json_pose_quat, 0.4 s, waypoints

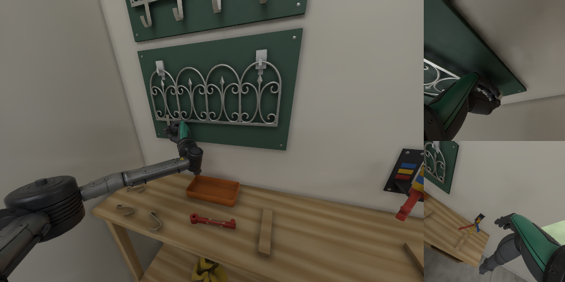R 419 -349 563, 0 0 -100, 100 0 0, 96, tips 15 -12 123, 21 106 124, 4 106 125, -13 107 122, -28 104 102. L 684 431 246, 11 99 6, -93 12 -33, 0, tips 15 -40 124, 24 -54 125, 7 -53 125, -10 -43 56, -22 -42 51. Base. Head 21 14. Camera 177 33 469, 85 34 -41, 34 -94 -7
{"right": {"position": [0.419, -0.349, 0.563], "rotation": [0.000, 0.707, 0.707, 0.000], "gripper": 0.096, "thumb": [0.015, -0.012, 0.123], "index": [0.021, 0.106, 0.124], "middle": [0.004, 0.106, 0.125], "ring": [-0.013, 0.107, 0.122], "little": [-0.028, 0.104, 0.102]}, "left": {"position": [0.684, 0.431, 0.246], "rotation": [0.618, -0.537, 0.425, 0.387], "gripper": 0.000, "thumb": [0.015, -0.040, 0.124], "index": [0.024, -0.054, 0.125], "middle": [0.007, -0.053, 0.125], "ring": [-0.010, -0.043, 0.056], "little": [-0.022, -0.042, 0.051]}, "base": [0.000, 0.000, 0.000], "head": [0.358, 0.243]}

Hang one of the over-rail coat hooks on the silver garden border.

{"right": {"position": [0.420, -0.349, 0.563]}, "left": {"position": [0.681, 0.432, 0.234], "rotation": [0.618, -0.536, 0.426, 0.387], "thumb": [0.016, -0.050, 0.120], "index": [0.023, -0.050, 0.123], "middle": [0.006, -0.046, 0.122], "little": [-0.021, -0.040, 0.052]}, "head": [0.358, 0.227]}
